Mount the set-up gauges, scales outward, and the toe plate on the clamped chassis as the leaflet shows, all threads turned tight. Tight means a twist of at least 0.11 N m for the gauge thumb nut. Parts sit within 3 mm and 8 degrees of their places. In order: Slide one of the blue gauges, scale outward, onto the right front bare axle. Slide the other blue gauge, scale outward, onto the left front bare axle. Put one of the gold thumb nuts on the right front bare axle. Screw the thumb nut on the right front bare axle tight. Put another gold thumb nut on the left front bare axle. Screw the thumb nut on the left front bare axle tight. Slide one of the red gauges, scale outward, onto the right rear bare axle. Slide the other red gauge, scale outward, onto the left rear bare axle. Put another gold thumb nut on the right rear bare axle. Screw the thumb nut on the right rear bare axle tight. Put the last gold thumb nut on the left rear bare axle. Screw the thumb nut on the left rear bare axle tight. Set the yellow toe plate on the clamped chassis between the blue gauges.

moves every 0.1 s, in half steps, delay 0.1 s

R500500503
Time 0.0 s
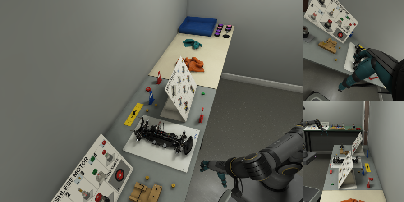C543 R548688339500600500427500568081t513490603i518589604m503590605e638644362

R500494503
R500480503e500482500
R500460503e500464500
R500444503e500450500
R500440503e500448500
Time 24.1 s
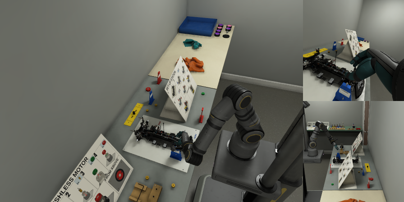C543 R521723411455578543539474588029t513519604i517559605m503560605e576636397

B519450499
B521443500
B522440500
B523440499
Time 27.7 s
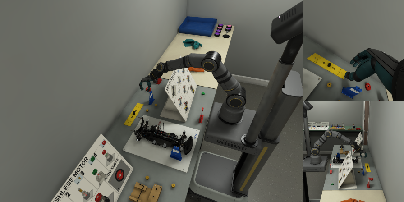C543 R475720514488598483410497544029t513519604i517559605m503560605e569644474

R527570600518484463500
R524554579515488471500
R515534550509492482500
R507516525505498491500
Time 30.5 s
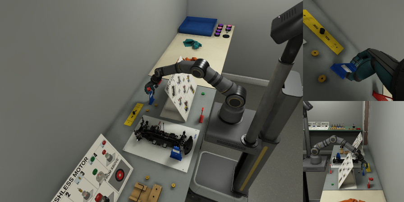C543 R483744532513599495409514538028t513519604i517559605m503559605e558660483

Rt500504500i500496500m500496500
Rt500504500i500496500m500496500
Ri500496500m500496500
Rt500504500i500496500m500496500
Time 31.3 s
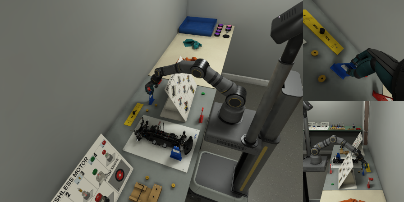C543 R483744532513599495409514538008t513529604i518549605m503549605e558660483

Rt500504500i500495500m500495500
Rt500499500m500495500
Rt500504499m500500499
Rt501511496i499494497m500499498
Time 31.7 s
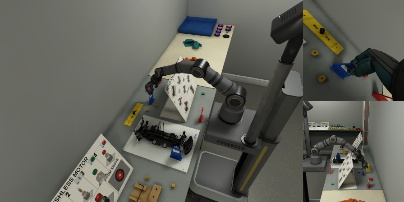C543 R483744532513599495409513538002t513530605i518545606m503544606e558660483

Rt502518493i499491496m500498498
Rt502518493i499489495m500496498
R502492499m501495498
R502482499
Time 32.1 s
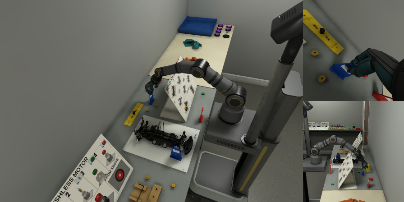C543 R483744532513599495409513538000t513533604i518544605m503545605e558660483

R500466500
R501456502i498489495e505486487
R501458502
R501468502
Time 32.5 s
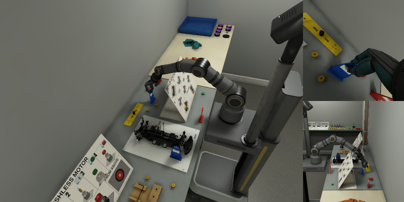C543 R483740532513599495409513538000t513533604i518544605m504546605e558658482

R500480500
hold
hold
hold
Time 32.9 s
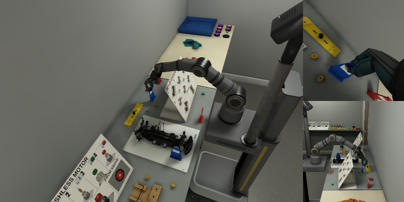C543 R483735532513599495409513538000t513533604i517545605m504546605e559657481

R505482496498496501500
R510458489498490501500
R518420478499482503500
R525392468502474504500
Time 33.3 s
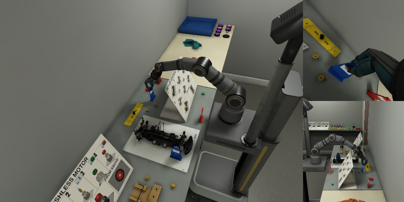C543 R484731531512599495407513535000t513533604i517545605m504545605e562653480

R530372461502470504500
R534366460501468502500
R534362460499468503500
R534362460499466503500
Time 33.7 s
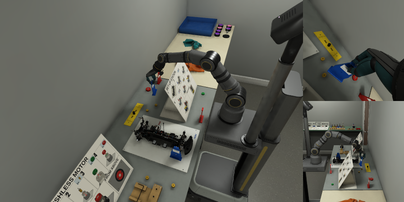C543 R489709524511599498402511518000t513533604i517545605m504545605e573642476

R532362460499466503500
R532362460499466503500
R532362460499468503500
R533364458499468503500
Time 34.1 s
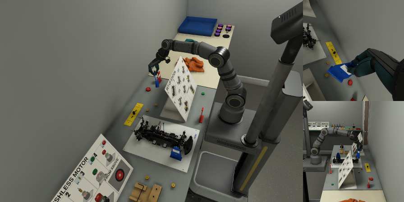C543 R494688517509600500400509500000t513533604i517545605m504545605e579638474

R539376451499468503500
R545394441499466503500
R560428425499466503500
R574458408499466503500
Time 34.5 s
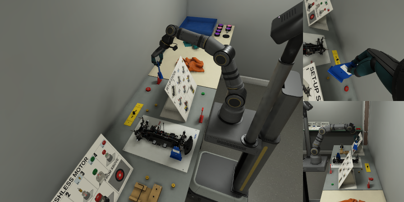C543 R501666509507600502402507480000t513533604i517545605m504545605e585635472

R583482394499468503500
R587496390499468503500
R583516394496468502500
R575536405496466502500
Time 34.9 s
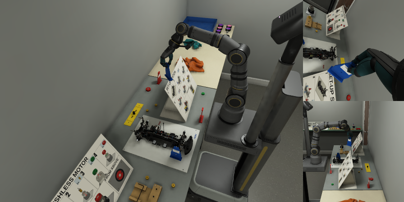C543 R515660491504600503408505460000t513533604i517545605m504545605e601630464

R560570425496466502500
R545600441496466502500
R536622454496468502500
R531630459496468502500
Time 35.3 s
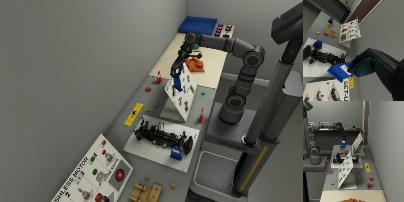C543 R526671476501600502418502442000t513533604i517545605m504545605e614630458

R530634461496468502500
R531634463498468501500
R531636463498468501500
R530634461498468501500
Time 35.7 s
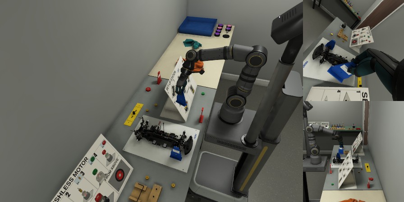C543 R532695469500600500432500427000t513533604i517545605m504545605e616630458

R532634460496466502500
R530632461496468502500
R529628462497470504500
R525620464499472503500
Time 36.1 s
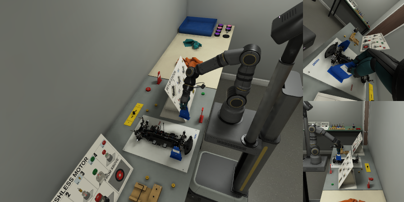C543 R538722460499600498450498414000t513533604i517545605m504545605e605629462

R515598466499480503500
R504574471500488500500
R496548478
R495530485
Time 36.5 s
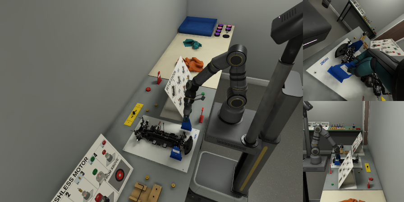C543 R541739454499600497460497408000t513533604i517545605m504545605e592632464

R497514493
hold
R500500500
hold
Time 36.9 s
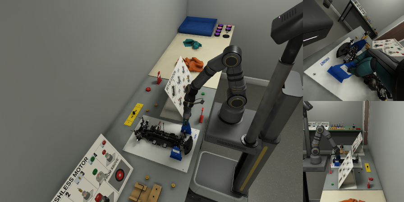C543 R540742453499600497460497408000t513533604i517545605m504545605e590632464

hold
R496500500499500503500
R491502500497500504500
R491506500t502515494m499494497
